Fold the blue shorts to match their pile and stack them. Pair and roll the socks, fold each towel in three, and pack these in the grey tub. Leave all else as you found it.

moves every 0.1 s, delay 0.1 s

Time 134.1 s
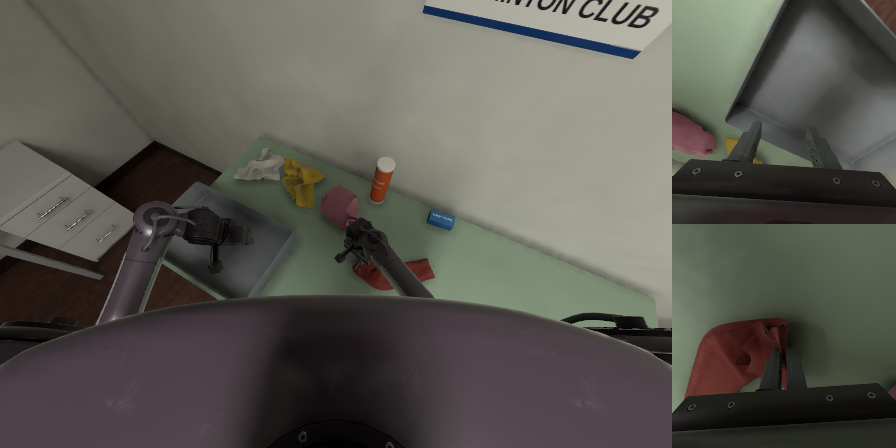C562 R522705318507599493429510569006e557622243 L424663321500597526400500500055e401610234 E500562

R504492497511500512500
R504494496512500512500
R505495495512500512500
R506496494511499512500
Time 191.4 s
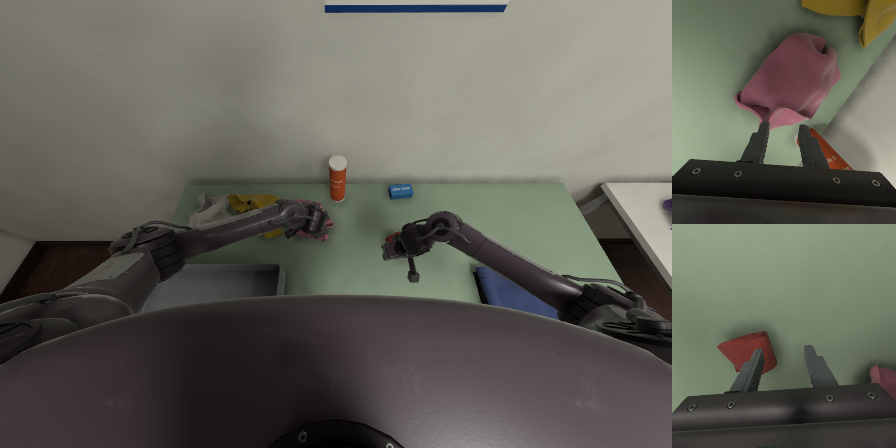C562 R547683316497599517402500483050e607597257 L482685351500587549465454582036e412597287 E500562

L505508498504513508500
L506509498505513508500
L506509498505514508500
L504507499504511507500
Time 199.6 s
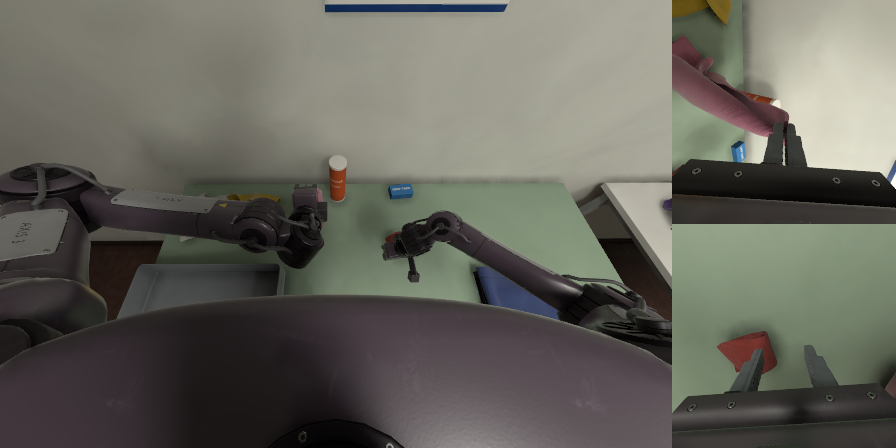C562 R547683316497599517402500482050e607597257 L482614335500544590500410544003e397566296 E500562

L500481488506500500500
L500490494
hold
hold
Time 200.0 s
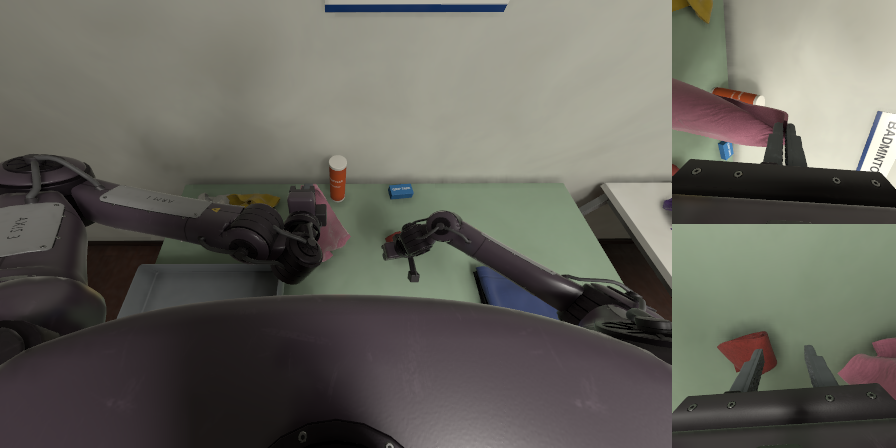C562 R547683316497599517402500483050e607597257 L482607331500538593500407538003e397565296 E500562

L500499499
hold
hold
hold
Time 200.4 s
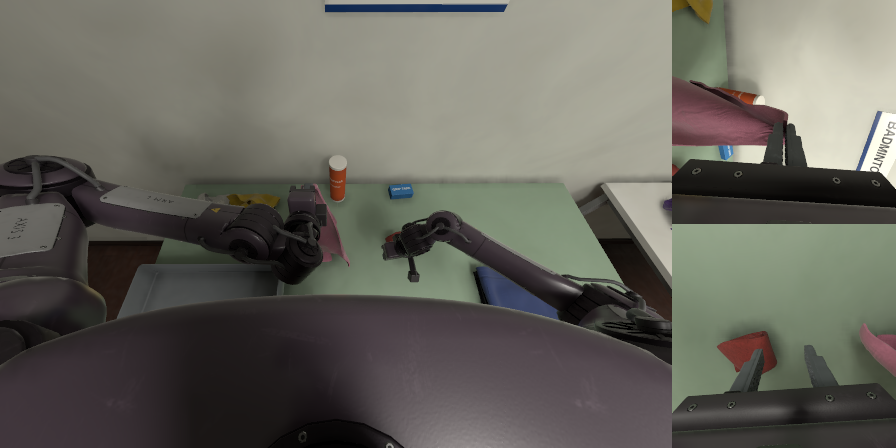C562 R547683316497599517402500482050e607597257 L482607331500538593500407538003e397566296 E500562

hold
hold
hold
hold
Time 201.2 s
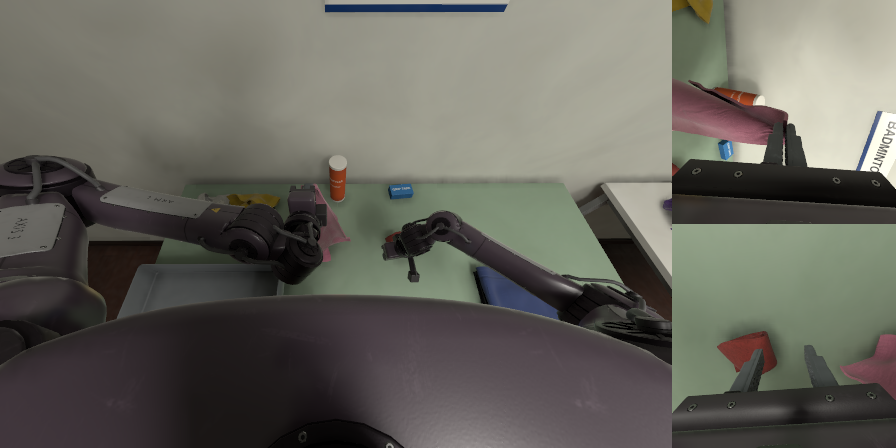C562 R547683316497599517402500483050e607597257 L482607331500538593500407538003e397566296 E500562

hold
hold
hold
hold
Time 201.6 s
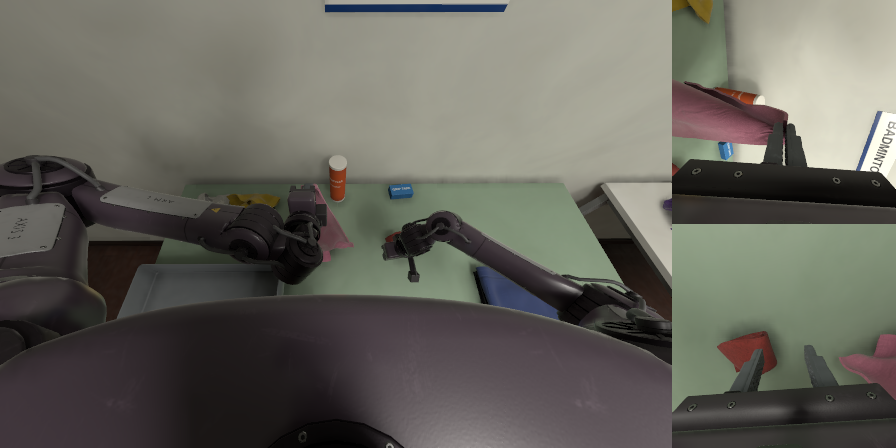C562 R547683316497599517402500482050e607597257 L482607331500538593500407538003e397566296 E500562

hold
hold
hold
hold
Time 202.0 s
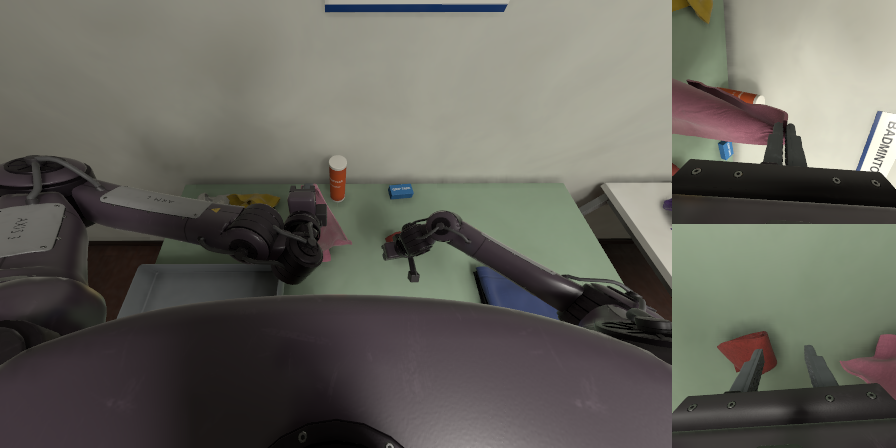C562 R547683316497599517402500482050e607597257 L482607331500538593500407538003e397566296 E500562

hold
hold
hold
hold
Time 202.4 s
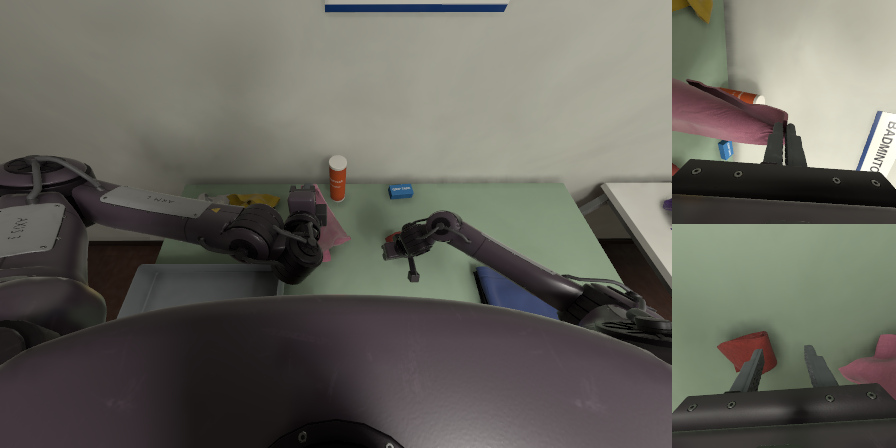C562 R547683316497599517402500482050e607597257 L482607331500538593500407538003e397566296 E500562

hold
hold
hold
hold
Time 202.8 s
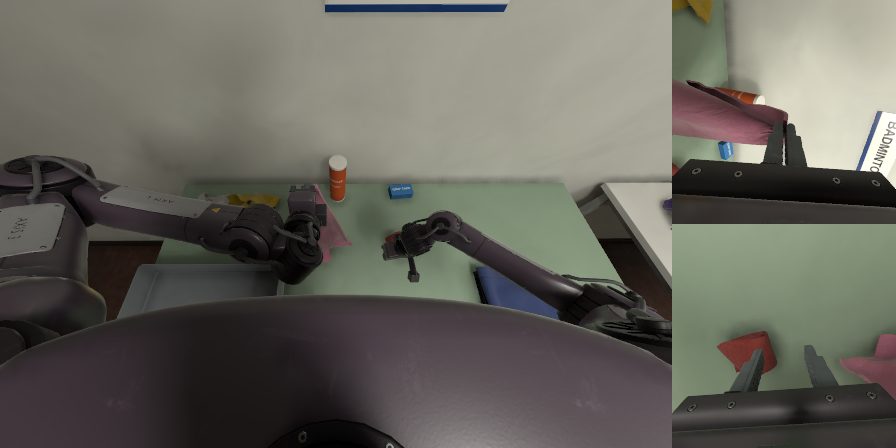C562 R547683316497599517402500482050e607597257 L482607331500538593500407538003e397566296 E500562

hold
hold
hold
hold
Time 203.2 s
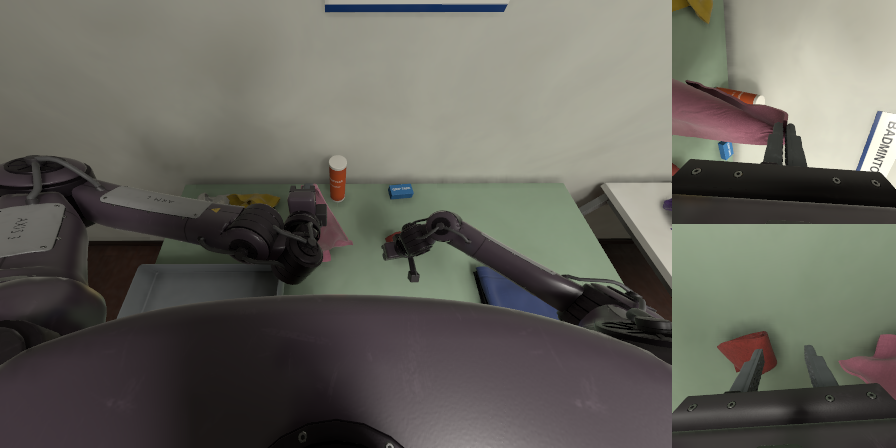C562 R547683316497599517402500482050e607597257 L482607331500538593500407538003e397566296 E500562

hold
hold
hold
hold
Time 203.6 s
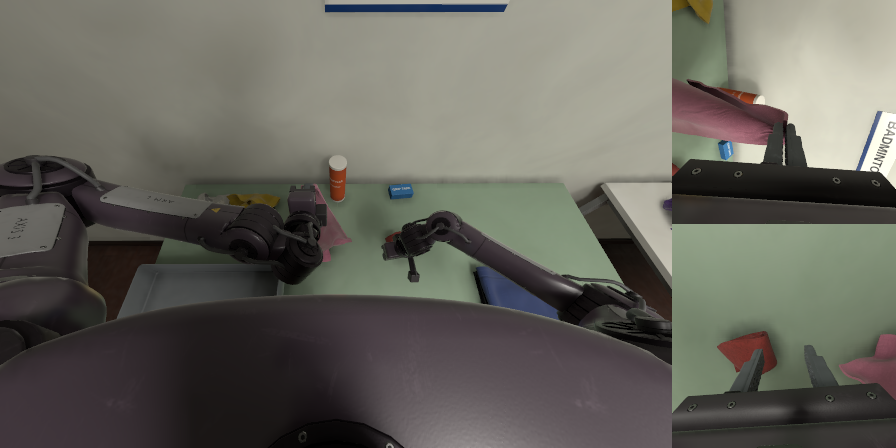C562 R547683316497599517402500482050e607597257 L482607331500538593500407538003e397566296 E500562

hold
L496501507
L493504516500500500500
L490508525498499500500
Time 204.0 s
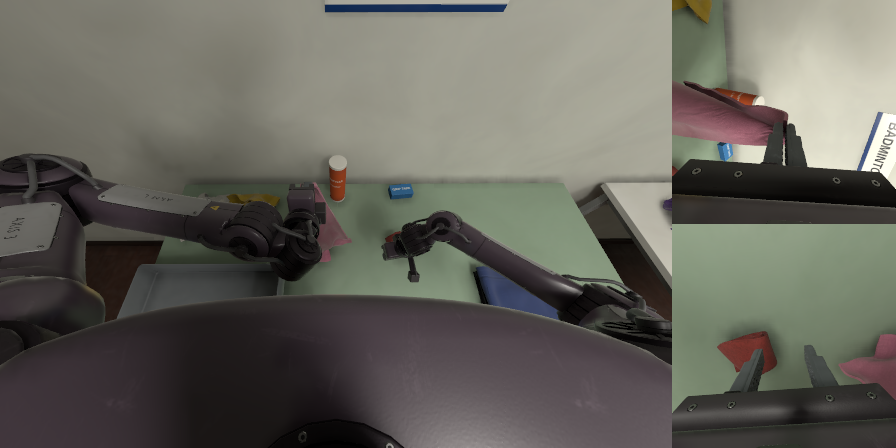C562 R547683316497599517402500482050e607597257 L481608335500538593500407538003e396563296 E500562

L488511530497499500500
L488513530497500500500
L489514529498501500500
L489517526497500500500
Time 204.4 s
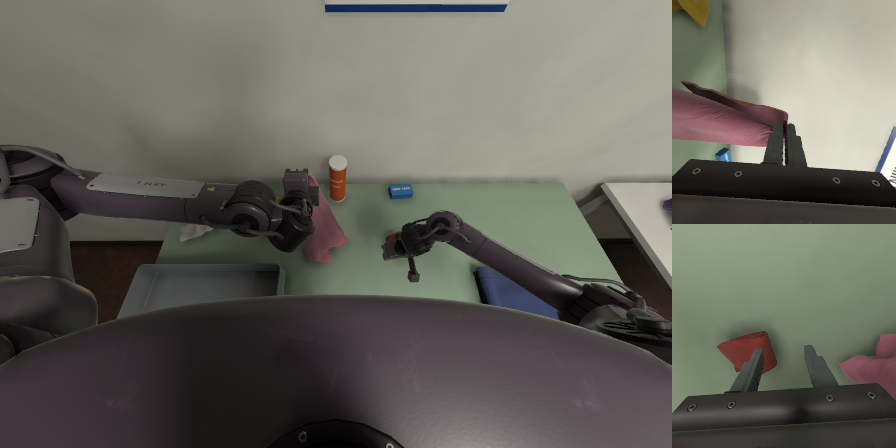C562 R547683316498599517402501482050e607597257 L477614348500542591500409542003e395557296 E500562

L489518524497500500500
L489522522497500500500
L489523522497500500500
L489527521496500500500
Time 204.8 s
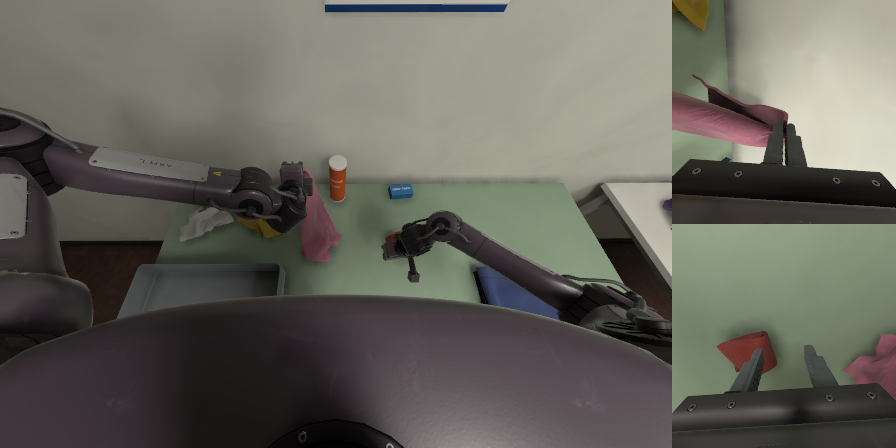C562 R547683316497599517402500482050e607597257 L472624359499546589500411546003e399548300 E500562

L489528520496500500500
L489530518496500500500e514498509
L489532516496500500500e513504507
L491532514496500499500e505515503
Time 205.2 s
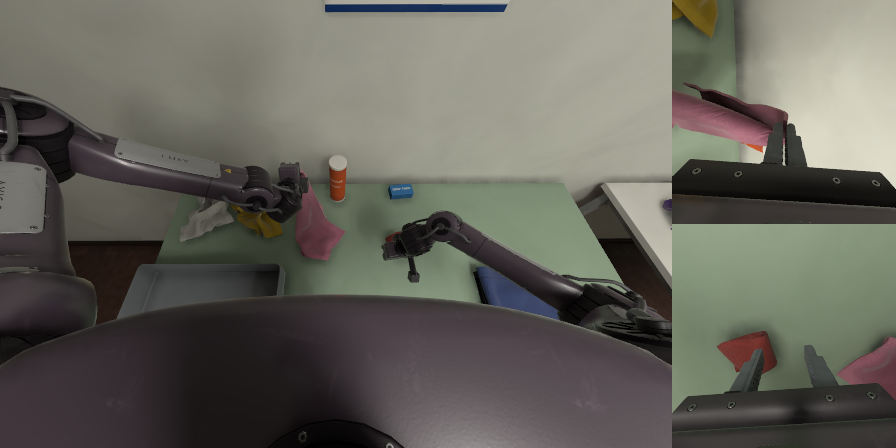C562 R547683316498599517402500483050e607597257 L467637368499551586500414551003e404547303 E500562

L492533512495500499500e500524499
L492532510496501500500e498526497
L492532509497501500500e498529495
L492532508497500500500e499531494
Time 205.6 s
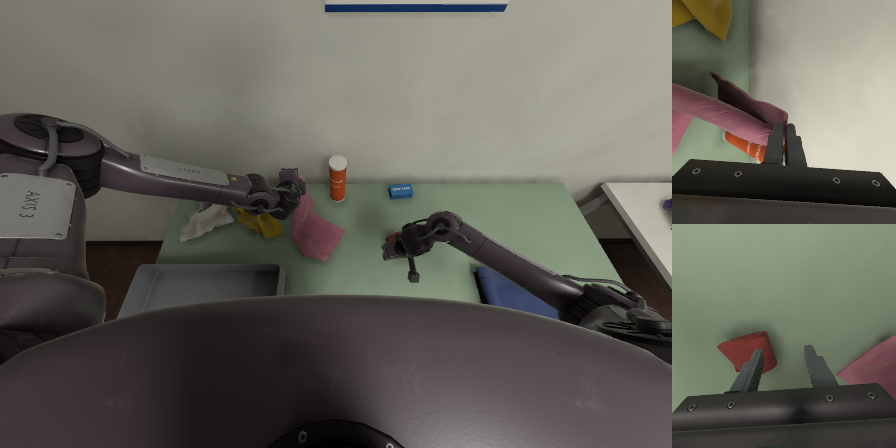C562 R547683316498599517402501483050e607597257 L464652374500557582500418557003e404558302 E500562

L493533508496500500500e505527497
L494534507496500500500
L495534507496500500500
L495535505496500500500
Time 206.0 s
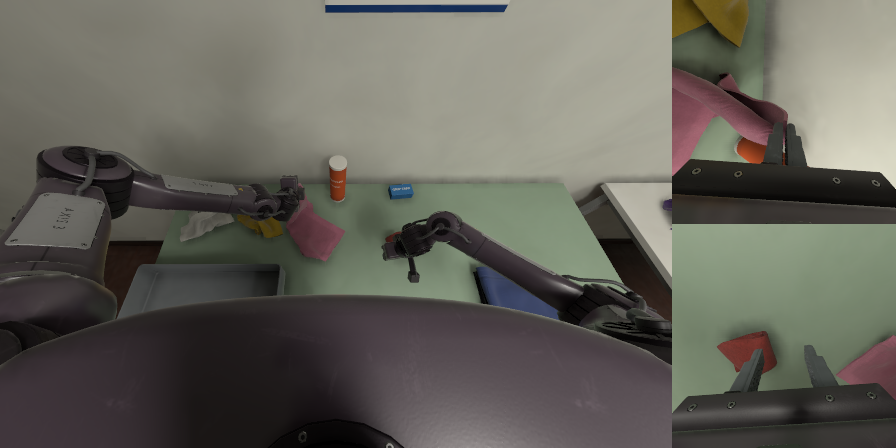C562 R547683316498599517402501483050e607597257 L461668378499561579500421561003e407569302 E500562

L495535504497500500500
L496536503497500500500
L496535502496500500500e515527495
L497528501e513522494
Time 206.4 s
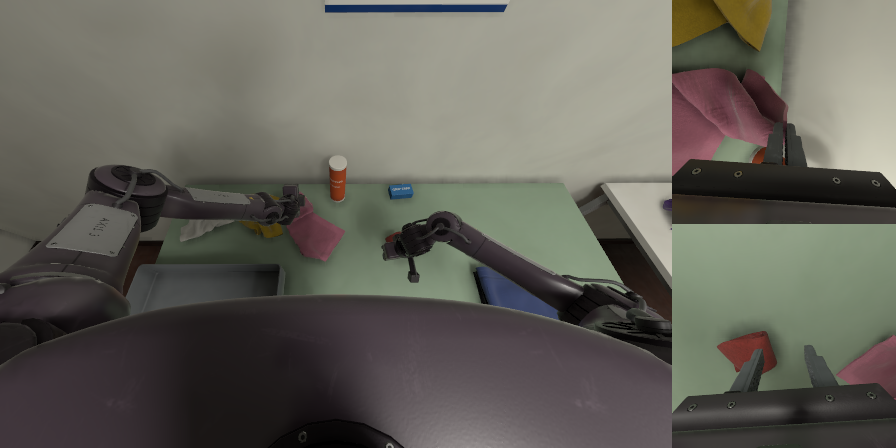C562 R547683316497599517402500482050e607597257 L460684380499565576500424565003e414579300 E500562

L498519499498500500500
L499508499
hold
hold
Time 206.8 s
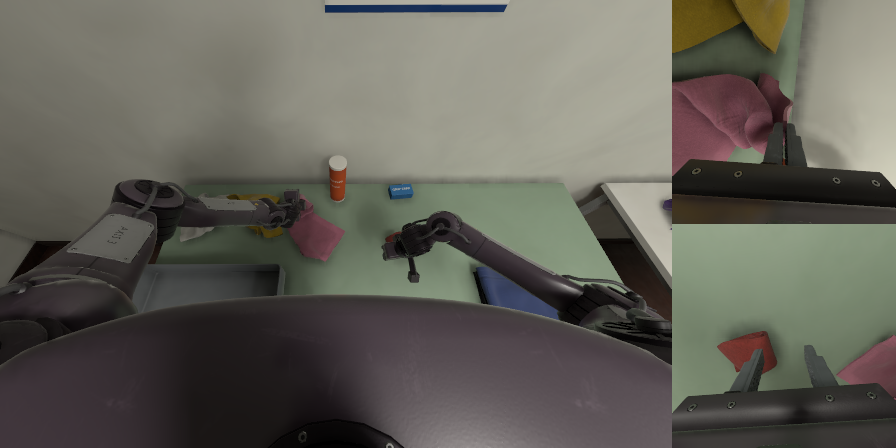C562 R547683316497599517402500483050e607597257 L459689380499567575500425567003e416583300 E500562

L499499499
L499499499
L499499499
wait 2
R498497501500496500490 L500497497500500499537
R496495503499492500500 L500495496
R494494504498489500500 L500493495
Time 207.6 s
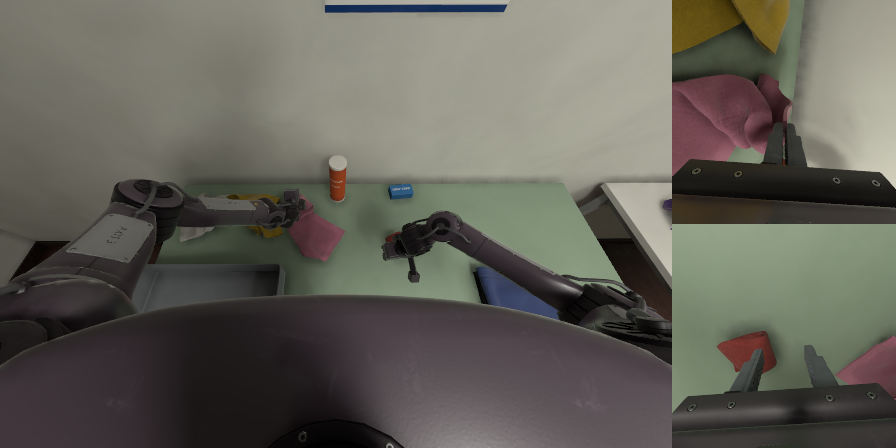C562 R547683317497599516402500478050e607597258 L459689380500567575499425567003e415582299 E500562

R493494506498486500500 L500492493499501500500
R492496506498485499500 L500492492
R491498506498485498500 L499492493500501499500
R491499506498484498500 L499491494500502498500
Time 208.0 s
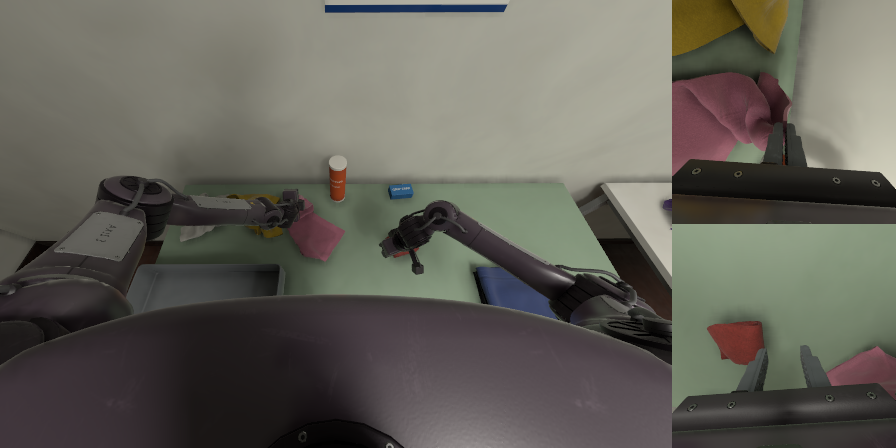C562 R544681320495599512409500459040e603598263 L459685377501567574500426567003e412579299 E500562

R491499506498484498500 L497491494499502498500
R491500506498484498500 L497491493499502498500
R491500506498484498500 L497490494499502498500
R490499506498484498500 L497490494499503498500
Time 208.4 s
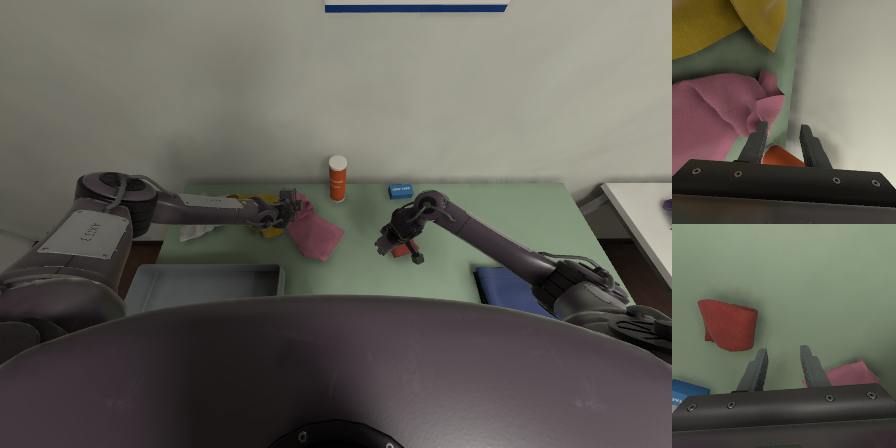C562 R540681323495600508422501437040e599599270 L458682375505568573500427568040e407576298 E500562

R490499505498484498500 L497491494498503498500
R491500506499484498500 L496491494498503498500e488496494
R491500506499484498500 L497490495499503497500e487496493
R490500506499484498500 L496490494498503497500e488495494
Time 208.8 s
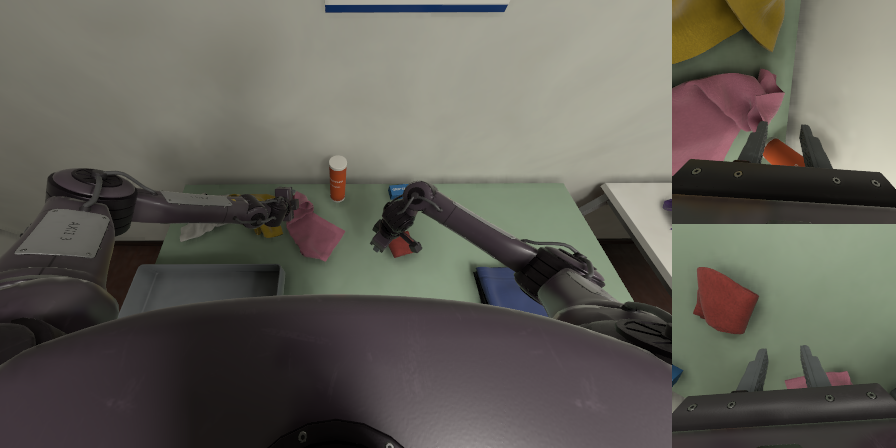C562 R536681326497600504440501420040e594599276 L457678372510570571500428570040e401573296 E500562

R490500506499484498500 L497489494498504497500
R490500506499484499500 L496490494498503497500
R490500506499485499500 L496490493498503497500
R490500506499485499500 L497490493497503497500
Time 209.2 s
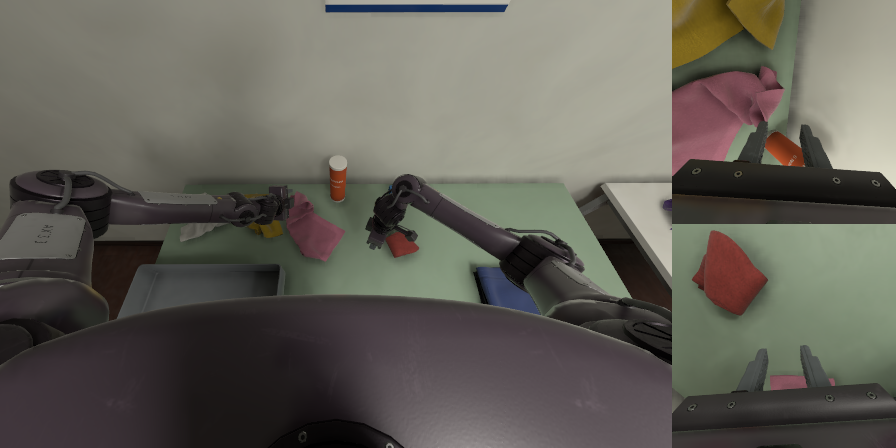C562 R531682329498600502461501408040e588598282 L455673370517571568500431572040e395569293 E500562

R490499506499485499500 L497490492497503497500
R490500506500485499500 L497490492497503496500
R490500507500486499500 L498491491497503496500
R490500506500486500500 L498490491496502496500
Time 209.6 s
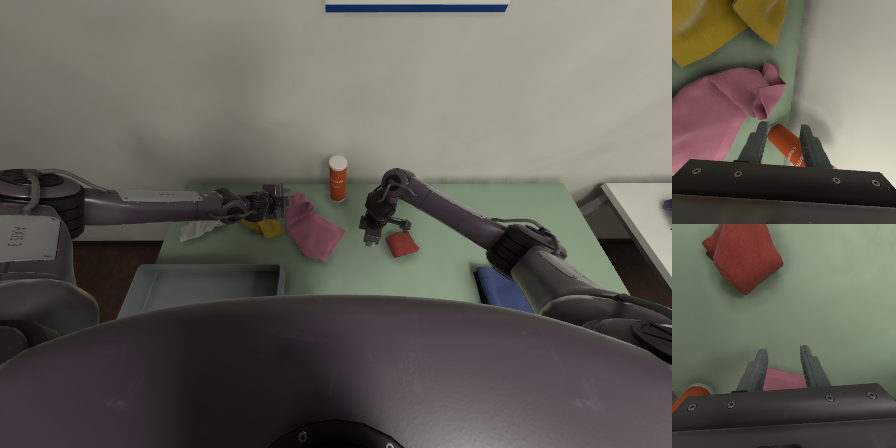C562 R527682332500600500483500401040e583597286 L454670367524573564500434575040e391565290 E500562

R490500506500486500500 L498490490496502496500
R490501506500486500500 L498490488495502496500
R490501507501486500500 L499490487494503495500
R490501507501486500500 L499490486494503493500
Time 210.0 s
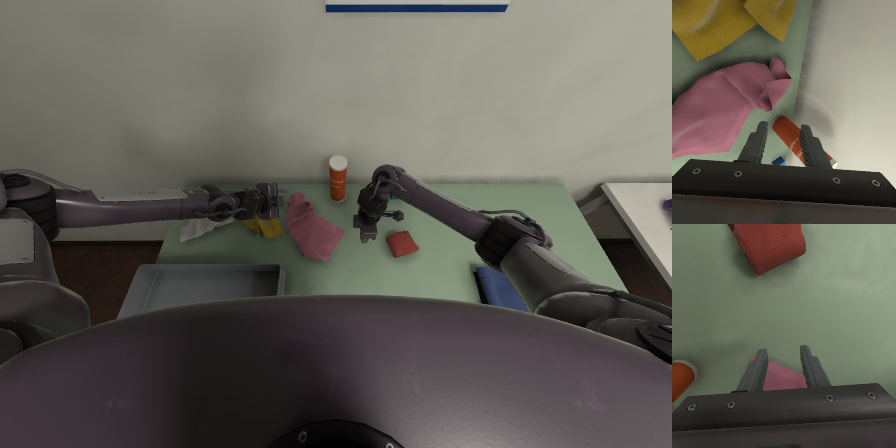C562 R522682336500600500505500400040e578596290 L453665363531576558499440580040e386562286 E500562

R490501507500486500500 L498491485493503493500
R490502507500486500500 L499490484492503493500
R490503506500485500500 L499490483492503492500e493491493
R490502507500485500500 L499491481491503491500
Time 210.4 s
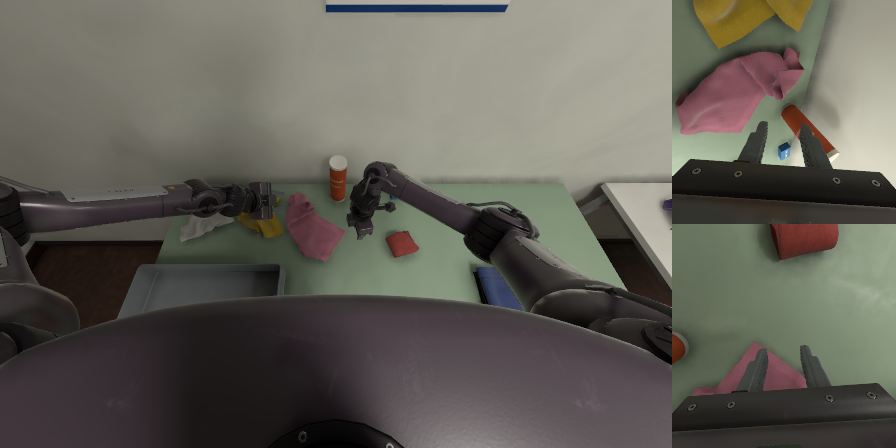C562 R518684339500600500527500404040e572594294 L452661356541578548496449586040e382558281 E500562

R490502507501484500500 L499491481490504490500
R489503507501484501500 L499491479490504490500
R490504506500484500500 L499490479490504490500
R490503507500484500500 L499490478489504489500
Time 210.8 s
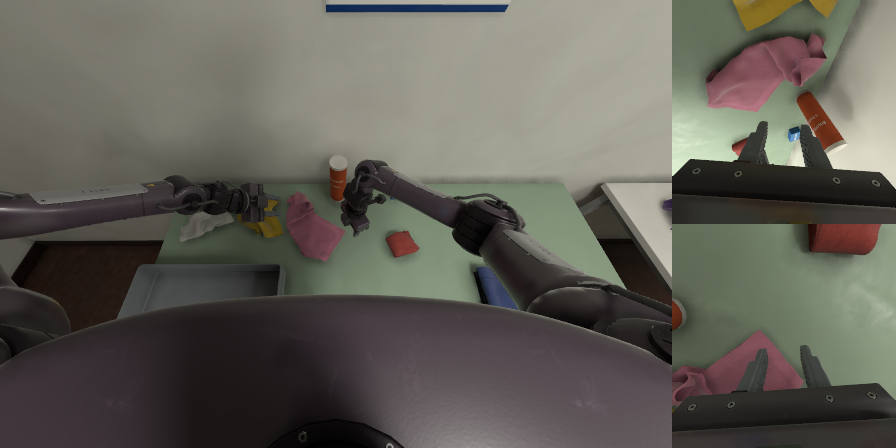C562 R513685343500600500549500413040e566592297 L451658348555576534495463593040e378556276 E500562

R489503507500484500500 L499491477488504488500
R489504508501484500500 L500491476488505488500
R489504508501483500500 L500491476488505488500
R490504507500483500500 L500491475488504487500
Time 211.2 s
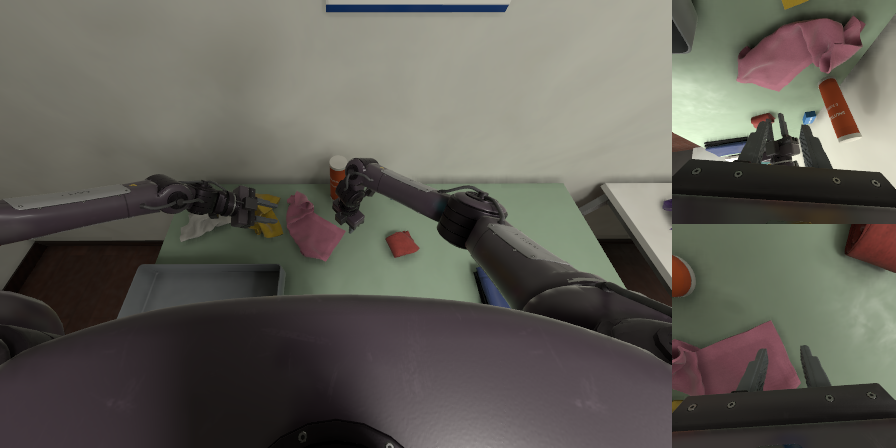C562 R508687346500600500569500428040e558590299 L451654338570569516496481598040e376555272 E500562

R490503507500484501500 L499491476488504488500
R492502505500487501500 L500492480490504490500
R495501503501491500500 L501494486493503493500
R498500501 L501497492
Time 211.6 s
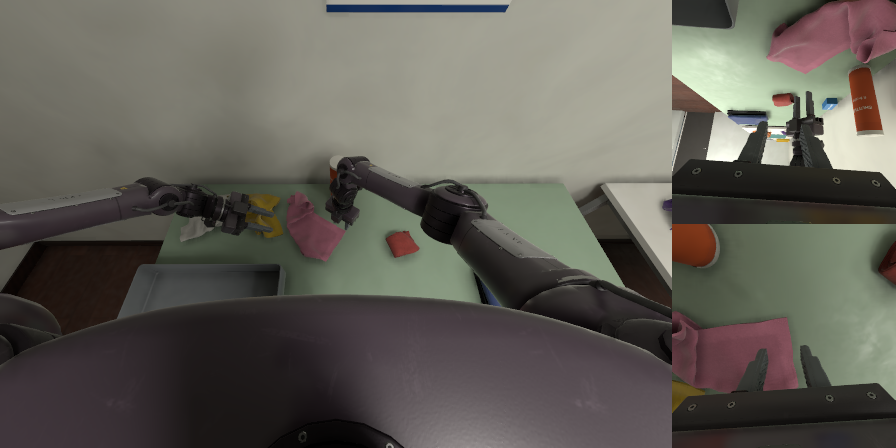C562 R503689350500600500584500445040e550588301 L450651329581558501500498600040e376556271 E500562

R500499499500499500500
L502499499500500500500
R502499498
hold
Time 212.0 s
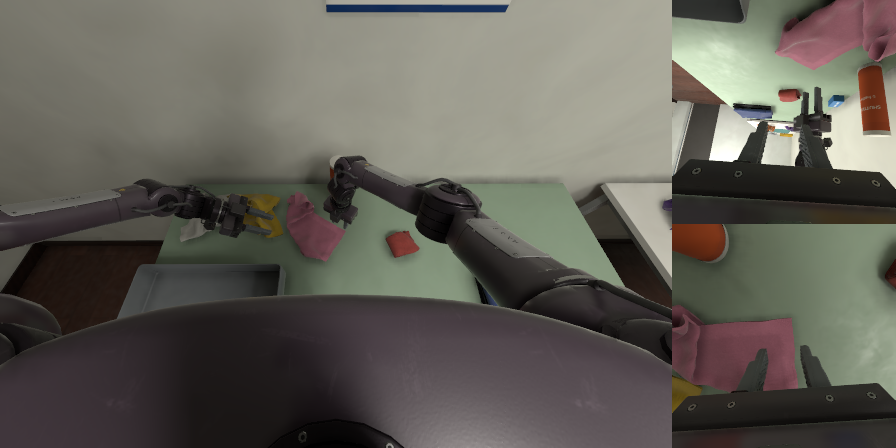C562 R502689350500600500585500447040e549588301 L450650328582557500500500600040e375556271 E500562

hold
R502499497 L502500499
R503499496 L503500498
hold
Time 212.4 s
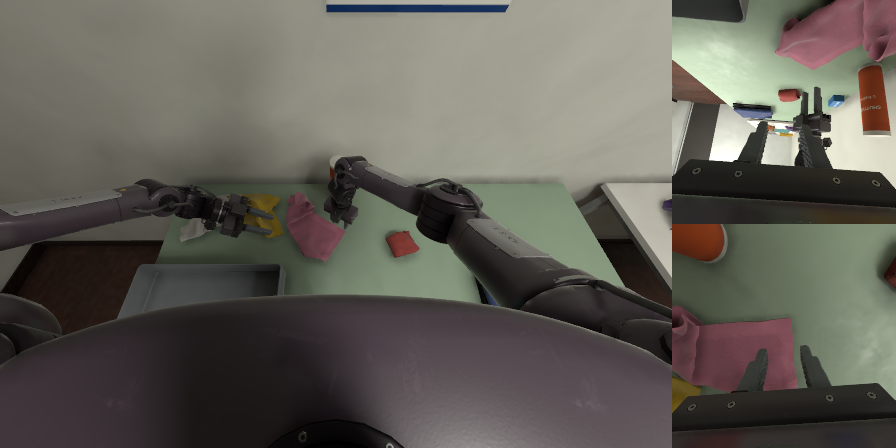C562 R503689350500600500585500447040e550588301 L451651328582557500500500600040e376557271 E500562

hold
L501499499
hold
R501501499 L501501499
R501507499e495506501 L501507499e502506505
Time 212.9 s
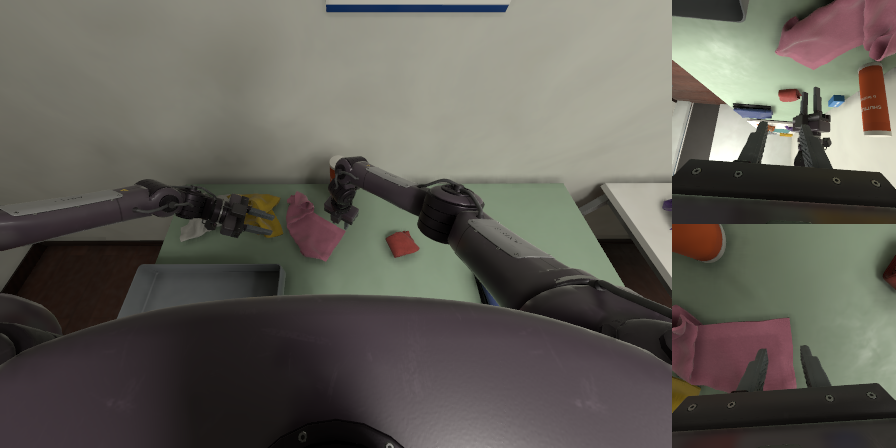C562 R503689350500600500585500447040e550588301 L451651328582557500500500600040e376557271 E500562

R501515498e496515501 L501515499e502515504
R501520499e496520500 L501520499e502522503
R501520499e496520500 L501520499e501522502
R501516498e497518500 L501517499e501519502
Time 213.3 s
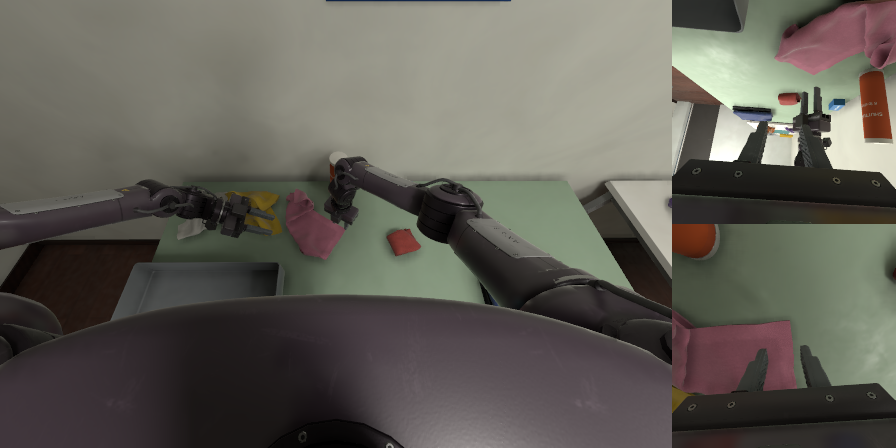C562 R503690350500600500585500447040e550589301 L451651328582557500500500600040e376557272 E500562

R501508498e497510500 L501509499e501512502
hold
L501499498
hold
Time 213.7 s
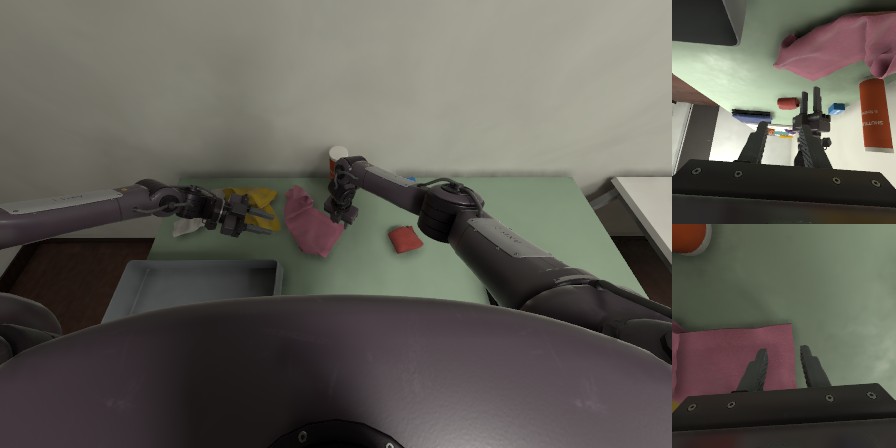C562 R503689350500600500585500447040e550587301 L451650328582557500500500600040e376556271 E500562

hold
R501500499
R501505500
R501511500
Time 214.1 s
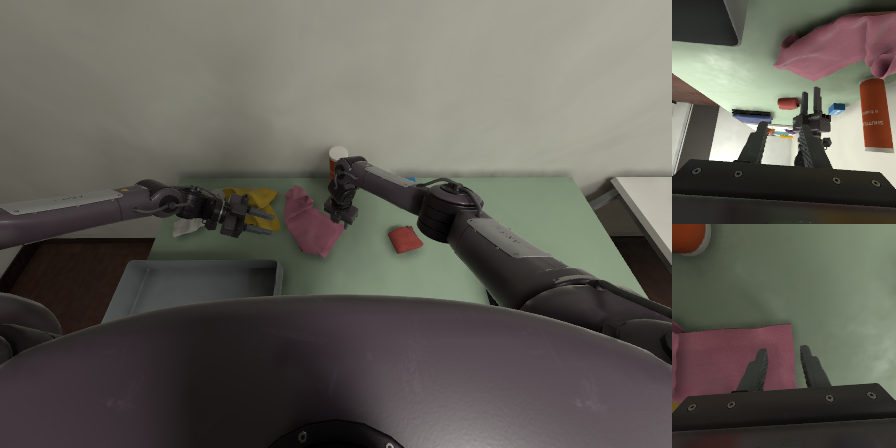C562 R503690350500600500585500447040e549588301 L451651328582557500500500600040e376556271 E500562

R502517501
R501519503
R500514505501500501500e459499490
R501510500501500500500
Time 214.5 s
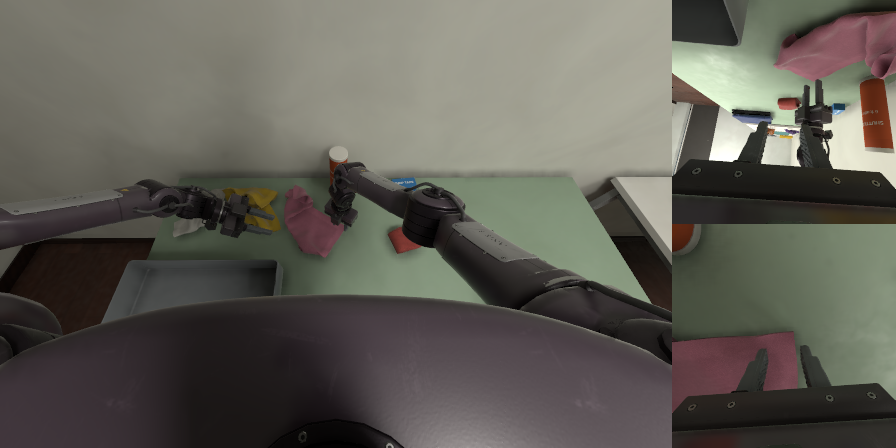C562 R503698352500600500585500447040e536588298 L451651328582557500500500600040e376556271 E500562

R505506494500500499500
hold
hold
hold
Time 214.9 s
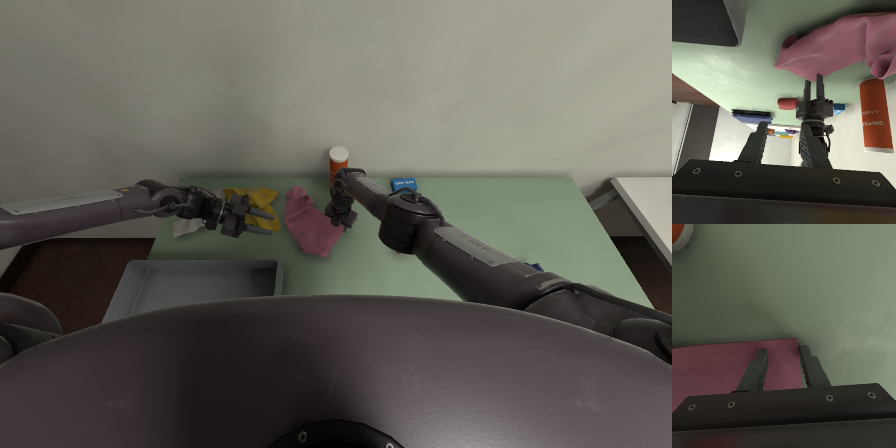C562 R503700352500600500585500447040e532588296 L451651328582557500500500600040e376556271 E500562

R502498497
hold
R501498496
R502499496
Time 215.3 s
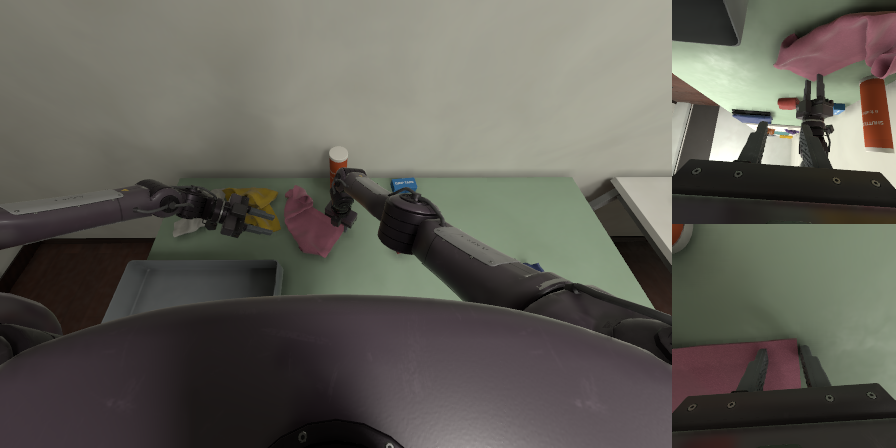C562 R503700352500600500585500447040e531588296 L451651328582557500500500600040e376556271 E500562

R502500496
R502500496
R502500496
hold
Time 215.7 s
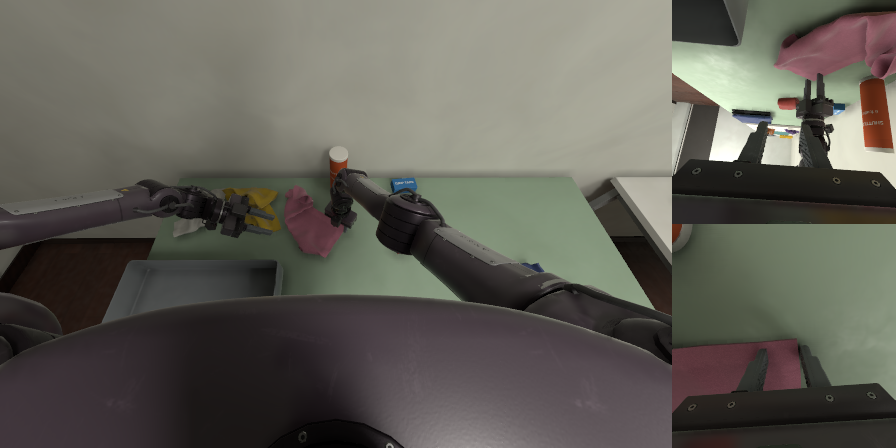C562 R503701352500600501585500447040e530588296 L451651328582557500500500600040e376556272 E500562

R503500496
hold
hold
R503500496499500500490
